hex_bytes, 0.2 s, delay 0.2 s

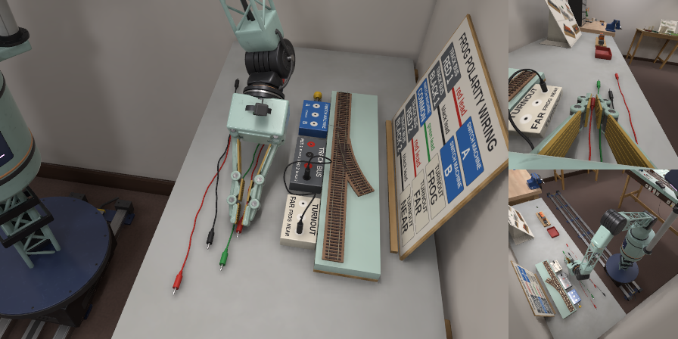R -22 706 543, -18 54 -82, -98 -1 20, 10. Base. Camera 1595, 0 73 69, 100 0 0

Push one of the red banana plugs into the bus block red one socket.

88F7F37447D670A921FF4800800800
